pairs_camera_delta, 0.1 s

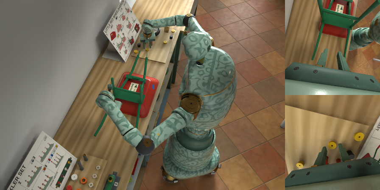R 36 -368 2167, 0 59 81, -99 12 -9, 37. L -154 69 1571, 13 22 97, 95 25 -18, 30. Base. Camera 2391, 0 -59 -80

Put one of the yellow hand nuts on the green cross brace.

R: position x=+1 y=+8 z=+11 | L: position x=+0 y=+0 z=+0 | base forward=+0 left=+0 turn_left=+0.0
